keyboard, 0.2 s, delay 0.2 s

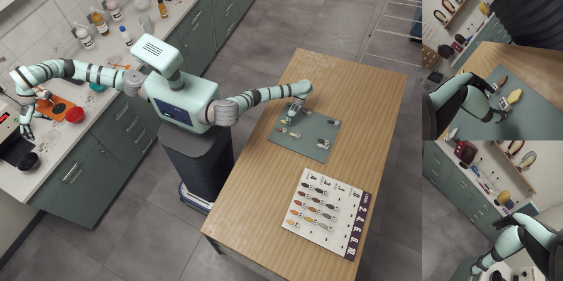R -765 784 555, 0 100 0, -48 0 -88, 81, tips 13 -10 103, 18 89 104, 3 90 105. L 298 1284 847, -3 100 -6, 53 6 85, 28, tips 13 -11 105, 13 -67 106, 5 -36 62. Base. Camera 2213, -10 86 50, 99 12 0

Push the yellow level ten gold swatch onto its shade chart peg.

-
